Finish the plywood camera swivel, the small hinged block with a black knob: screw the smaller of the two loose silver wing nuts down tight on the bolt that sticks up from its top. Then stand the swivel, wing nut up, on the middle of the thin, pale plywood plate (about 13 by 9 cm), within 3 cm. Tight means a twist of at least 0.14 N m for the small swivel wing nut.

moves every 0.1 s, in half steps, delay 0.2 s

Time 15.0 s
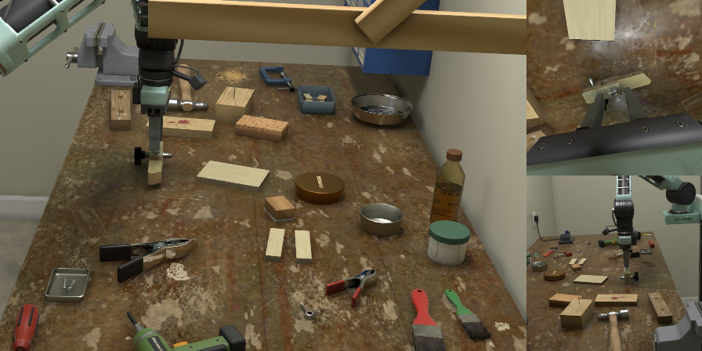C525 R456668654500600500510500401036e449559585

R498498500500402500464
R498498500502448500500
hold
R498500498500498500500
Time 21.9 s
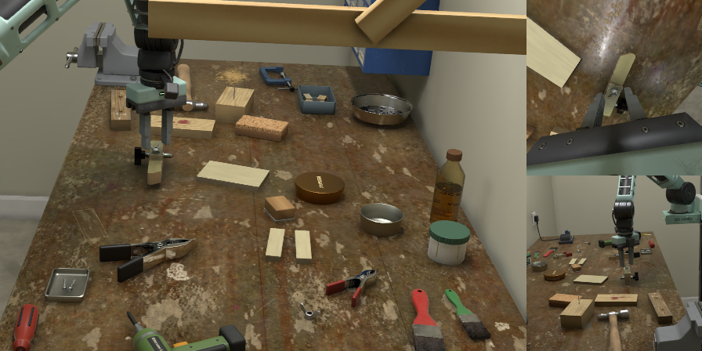C525 R456668654500600500429500430036e443555589

R498500498500374500500
R498500498500374500500
R498498500502374500500
R498498500502382500464
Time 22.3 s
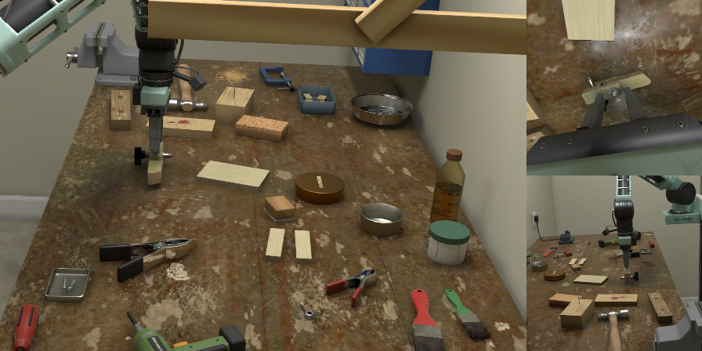C525 R456668654500600500510500401036e450560585

R498498500500424500500
R498500500500468500500
hold
hold
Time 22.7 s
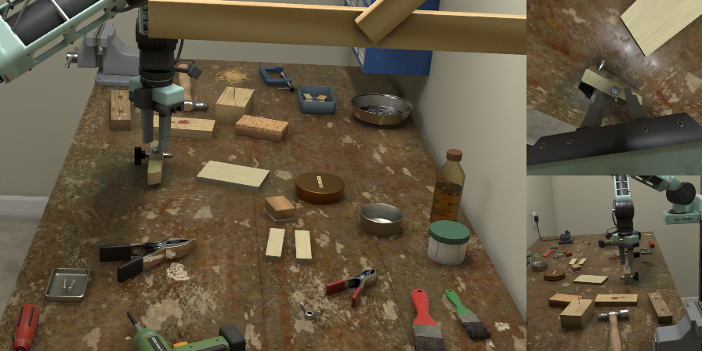C525 R456668654500600500577500436036e456564581

hold
R498500500500510500500
R498504500500550500500
R498508500500596500500
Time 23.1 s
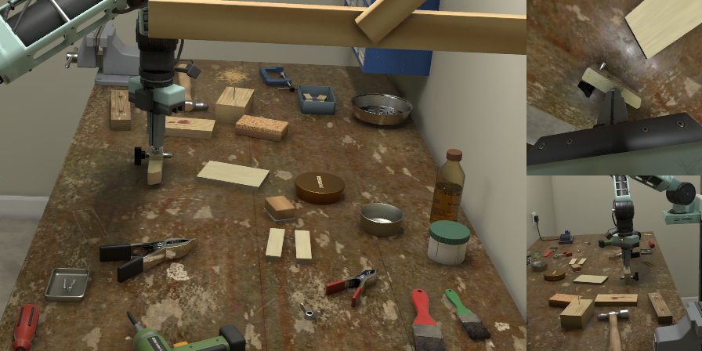C525 R456668654500600500578500438002e456564581

R498510500500622500500
R498510500500628500500
R498510500498628500500
R498510500498628500500
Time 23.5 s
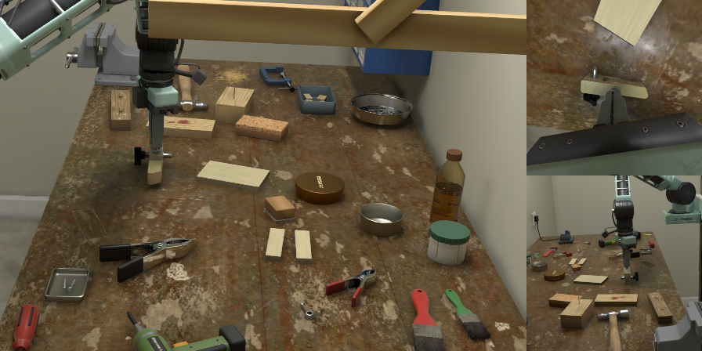C525 R456669654500600500534501406002e452561584

R498510500500628500500
R498510500500628500500
R498510500500628500500
R498510500500628500500
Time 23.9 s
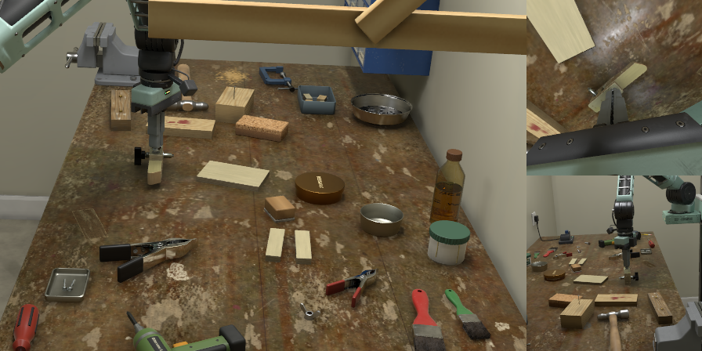C525 R456669654500600500448500415002e444556588

R498510500500626500500
R498510500500628500500
R498510500500628500500
R498510500500628500500
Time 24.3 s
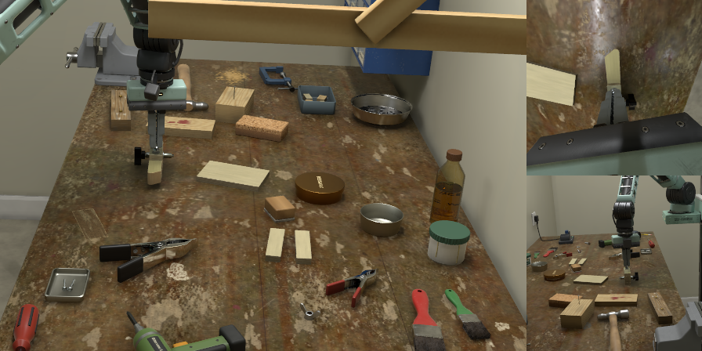C525 R456669654500600500401500488002e436553593

R498510500500628500500
R498510500500630500500
R498510500500628500500
R498510500500628500500
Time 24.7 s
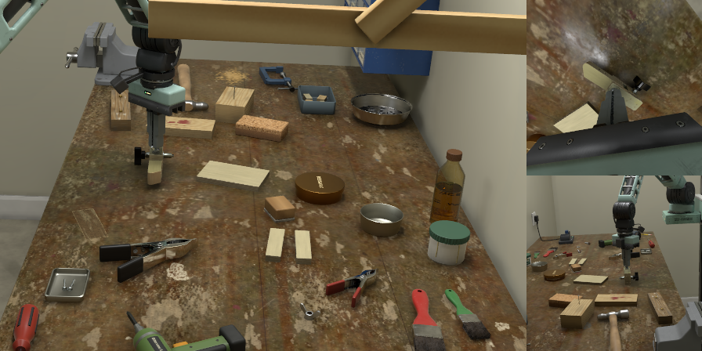C525 R456669654500600500428500570002e428551598

R498510500500628500500
R498510500500628500500
R498510500500628500500
R498510500500628500500
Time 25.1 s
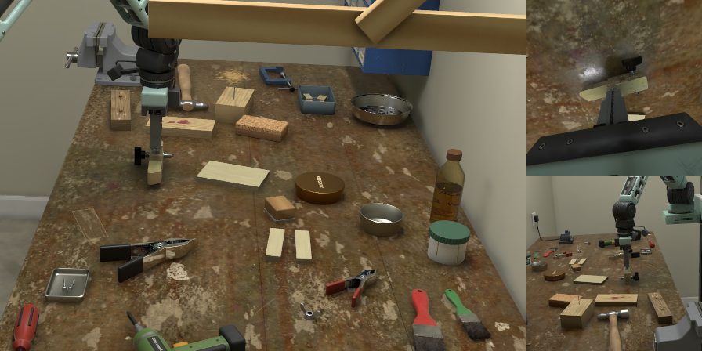C525 R456669654500600500510500599002e420551603

R498510500500626500500
R498510500500628500500
R498510500500630500500
R498508500500630500500
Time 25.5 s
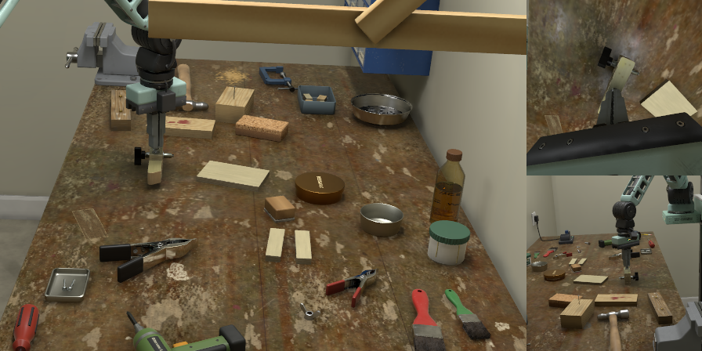C525 R456669654500600500577500563002e412553607

R498506500500626500500
R498504500500620500500
R498502500500580500500
hold
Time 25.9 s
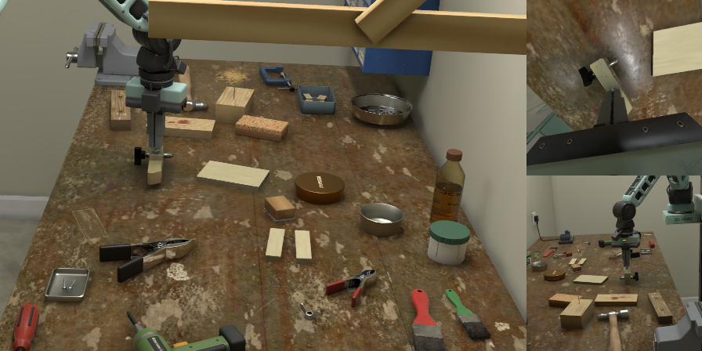C525 R456669654500600500598500479002e404556612

hold
hold
R498502500500502500534
hold
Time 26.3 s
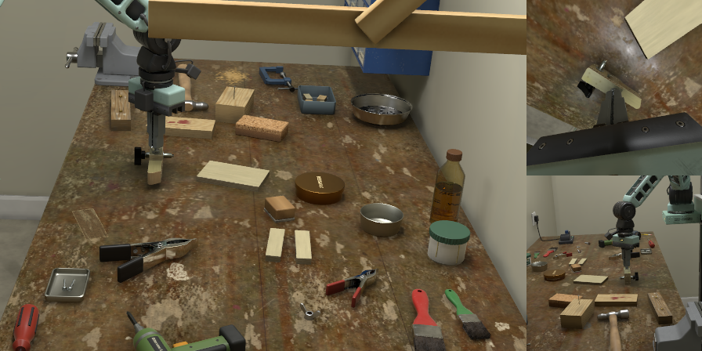C525 R456669654500600500578500438002e401558614

hold
hold
hold
hold
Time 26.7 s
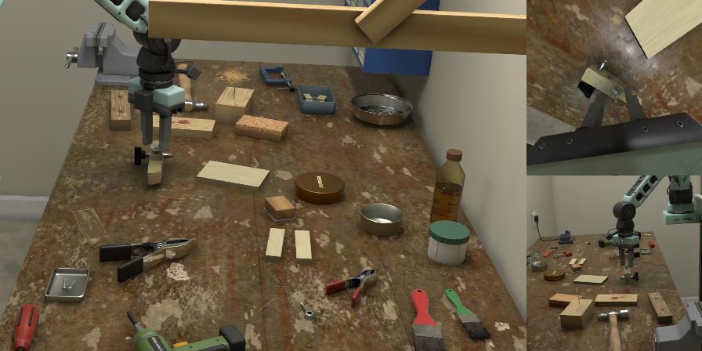C525 R456669654500600500578500437036e401558614

R498498498500472500500
R498496498500424500500
R500496500500388500500
R500496500500376500500
R500498500500374500500
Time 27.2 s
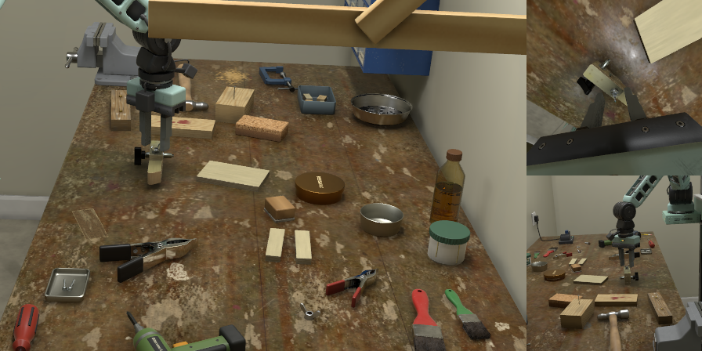C525 R455669654500600500586500448036e403557613

R498498500500374500500
R498498500502372500500
R498498498500374500500
R500498498500374500500
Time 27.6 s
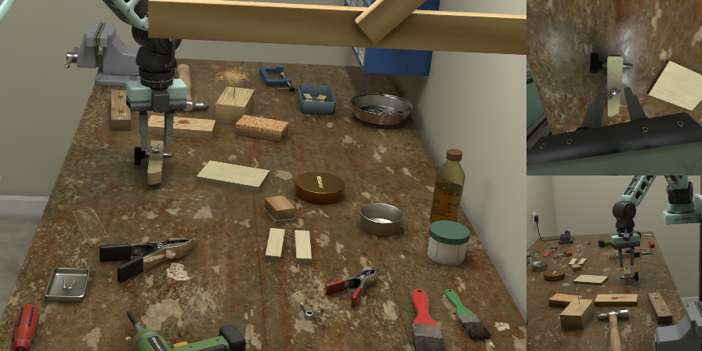C525 R456669654500600500590500543036e411554608

R498500500500374500500
R498498500500372500500
R498498500500372500500
R498498500500374500500
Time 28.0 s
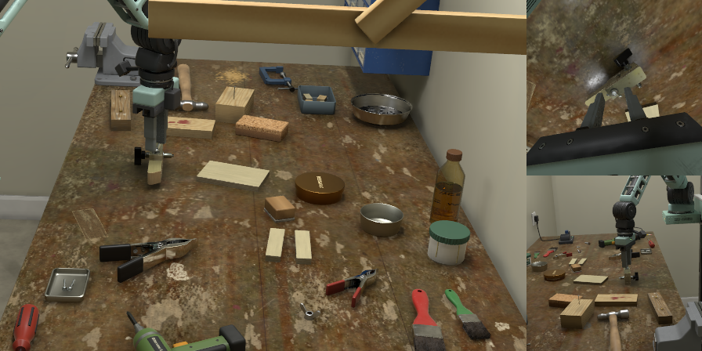C525 R456669654500600500523500597036e419552603

R500500498500374500500
R498500498500374500500
R498500498500374500500
R498498500500374500500
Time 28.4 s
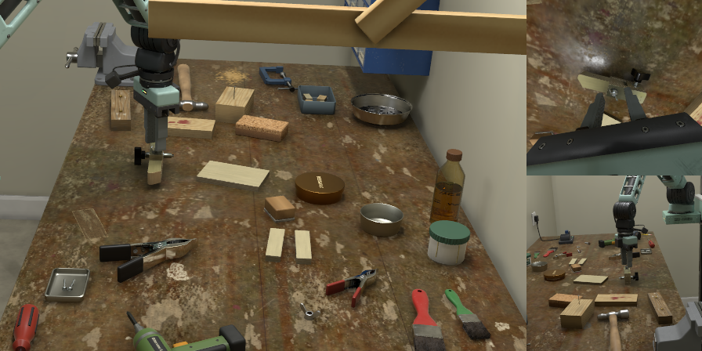C525 R456669654500600500438500578036e427551598

R498498500500372500500
R498500500500376500500
R498500500500376500500
R500498500500374500500
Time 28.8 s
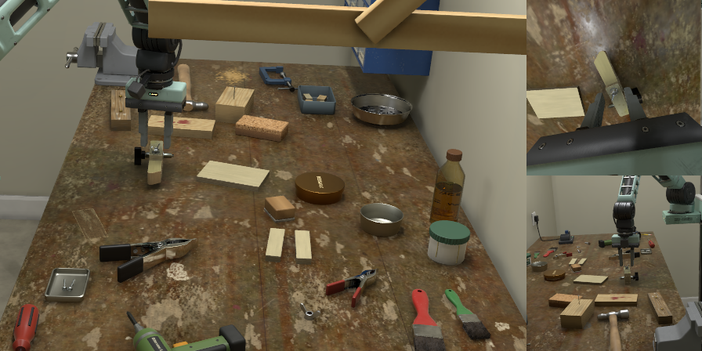C525 R456669654500600500400500500036e435553593

R500498498500374500500
R498500498500374500500
R498500500500374500500
R498500500500374500500
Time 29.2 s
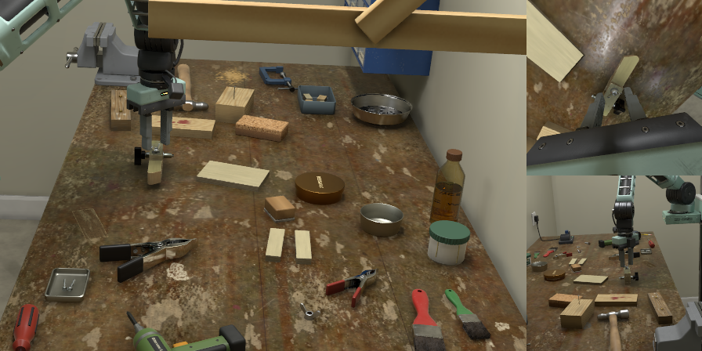C525 R456669654500600500437500422036e444556589

R498498500500374498500
R496498500500374500500
R498498500500374500500
R500500498500402500464
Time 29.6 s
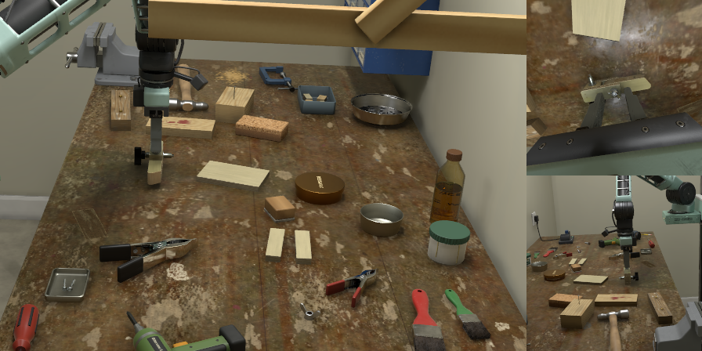C525 R456669654500600500511500401036e451560585

R498498500500448500500
hold
R498498500
hold
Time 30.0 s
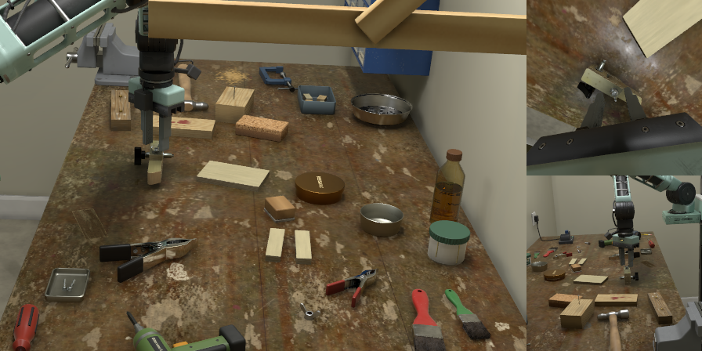C525 R456669654500600500577500436036e456564582

hold
R498502500500526500500
R498508500500574500500
R498510500500612500500
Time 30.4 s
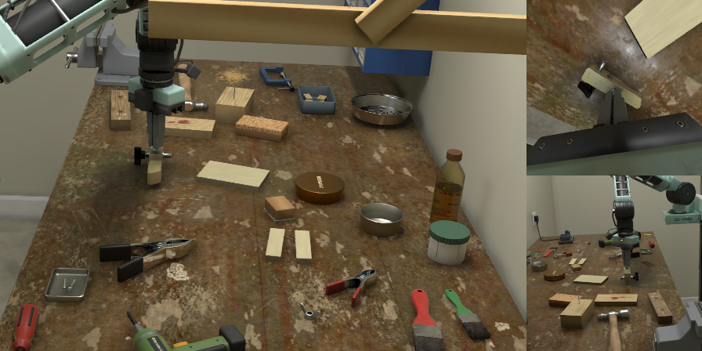C525 R456669654500600500578500437002e456564582

R498510500500626500500
R498510500500628498500
R498510498500630498500
R498510500500626500500
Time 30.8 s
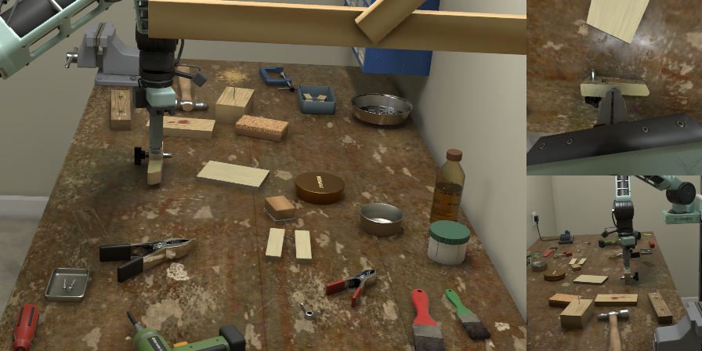C525 R456669654500600500524500403002e451560585

R498510500500628500500
R498510500500628500500
R498510500500628500500
R498510500500628500500
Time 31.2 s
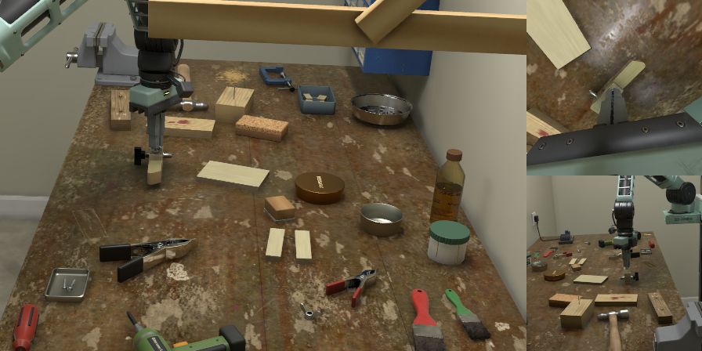C525 R456669654500600500439500421002e443556589

R498510500500630500500
R498510500500630500500
R498510500500630500500
R498510500500628500500
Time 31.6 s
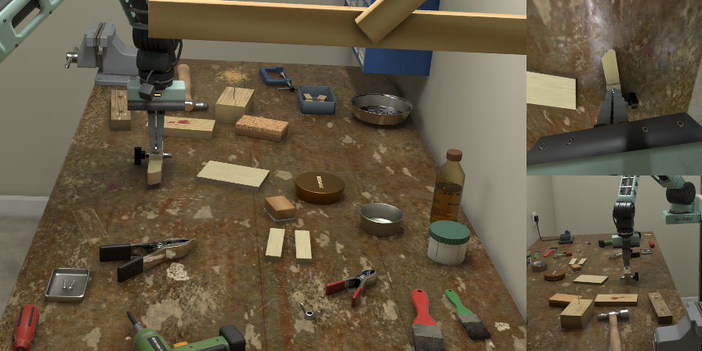C525 R456669654500600500401500487002e435553594

R498510500500628500500
R498510500500628500500
R498510500500628500500
R498510500500628500500
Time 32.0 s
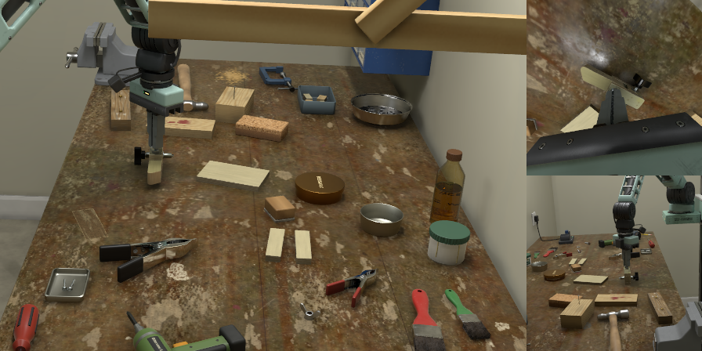C525 R456669654500600500437500578002e427552599

R498510500500628500500
R498510500500628500500
R498510500500628500500
R498510500500628500500
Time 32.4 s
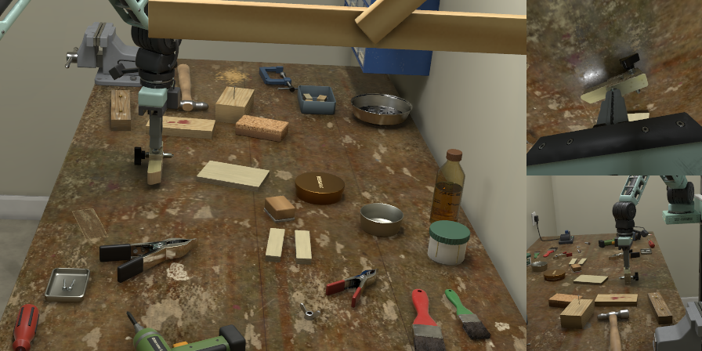C525 R456669654500600500521500598002e419552603

R498510500500628500500
R498510500500628500500
R498510500500630500500
R498508500500630500500
